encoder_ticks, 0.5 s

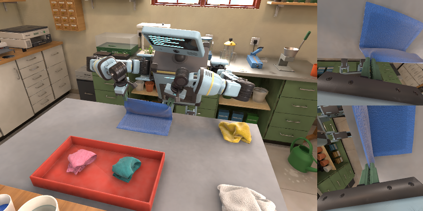R joints 142 58 -92 115 121 -108 -28, 396 -277 930, -33 0 -94, 94 0 -33, 3. L joints 132 21 -80 105 -62 84 -95, 398 -12 932, -28 -29 -92, 3 -96 29, 4. Torso joints 285. Base. Camera 1348 124 1476, -85 -18 -50, -22 98 2
3659,2707,1006,3354,3422,824,1724,3,3546,2292,1134,3245,1337,3007,971,4,285,0,0,2048

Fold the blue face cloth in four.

3645,2624,945,3194,3407,814,1630,2,3508,2259,1125,3092,1346,3060,857,1,285,0,0,2048
